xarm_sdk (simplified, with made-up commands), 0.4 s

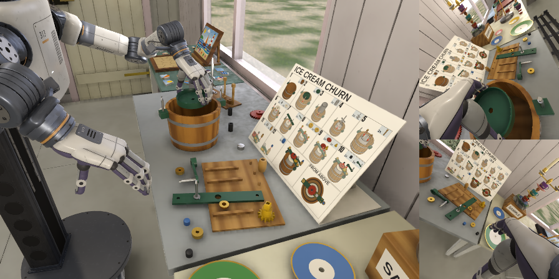R 325 -468 988, 0 0 -100, 100 0 0, 96, tips 15 -12 123, 21 106 124, 4 106 125, -13 107 122, -28 104 102. L 532 9 945, 1 1 -100, -61 79 0, 96, tips 15 16 120, 21 -108 123, 4 -107 125, -13 -104 122, -28 -100 105. Base. Camera 431 -895 1341, 15 83 -53, 98 -18 0
right.set_servo_cartesian([324.6, -467.6, 988.4, -180.0, 0.0, 90.0])
right.set_gripper_position(850)
right.move_thumb(14.9, -12.0, 123.1)
right.move_index(21.1, 105.6, 124.2)
right.move_middle(3.9, 106.3, 125.3)
right.move_ring(-12.6, 106.7, 121.6)
right.move_little(-28.2, 104.4, 102.2)
left.set_servo_cartesian([531.8, 8.6, 945.1, 179.9, 0.6, -142.4])
left.set_gripper_position(850)
left.move_thumb(15.3, 16.4, 120.4)
left.move_index(21.2, -107.7, 123.3)
left.move_middle(3.6, -106.8, 124.9)
left.move_ring(-12.9, -103.9, 121.5)
left.move_little(-27.7, -99.6, 104.8)
base.move(0.0, 0.0, 0.0)

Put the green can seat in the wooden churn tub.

right.set_servo_cartesian([324.2, -467.7, 988.2, -180.0, 0.0, 90.0])
left.set_servo_cartesian([531.8, 9.0, 938.4, 180.5, -0.5, -142.7])
left.set_gripper_position(829)
left.move_thumb(12.7, 3.6, 123.0)
left.move_index(20.2, -97.1, 126.4)
left.move_middle(4.4, -100.7, 125.4)
left.move_ring(-10.9, -100.9, 122.6)
left.move_little(-27.5, -99.8, 105.2)
